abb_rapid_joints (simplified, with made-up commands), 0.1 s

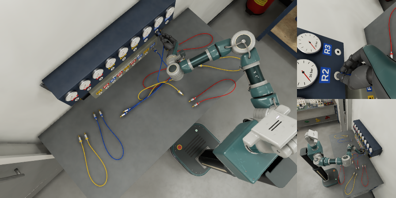R joints 104 25 -118 98 -151 95 45, 685 -134 330, 100 0 -1, -1 -91 -41, 0, tips 18 37 124, 21 54 125, 6 51 121, -10 40 66, -21 39 59. Torso joints 768. Base. Camera 320 309 1322, 16 -15 -97, -69 -73 0
MoveAbsJ [103.7,25.5,-118.5,98.4,-151.5,95.2,45.3], v10, fine, tool0;
g_MoveTo 0.1;
Set_thumb [17.5,37.4,124.2];
Set_index [21.0,54.2,125.1];
Set_middle [5.9,50.9,121.3];
Set_ring [-9.7,39.7,65.6];
Set_little [-21.4,38.6,59.4];
Set_torso [767.9];
Set_base [0.0,0.0,0.0];

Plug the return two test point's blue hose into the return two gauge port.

MoveAbsJ [103.0,24.4,-118.4,94.3,-152.0,92.8,44.6], v200, fine, tool0;
g_MoveTo 0.0;
Set_thumb [11.4,42.8,124.3];
Set_index [20.8,54.0,125.9];
Set_middle [2.9,55.4,126.8];
Set_ring [-9.8,39.8,65.7];
Set_little [-21.2,38.6,59.5];
Set_base [0.1,0.0,0.0];
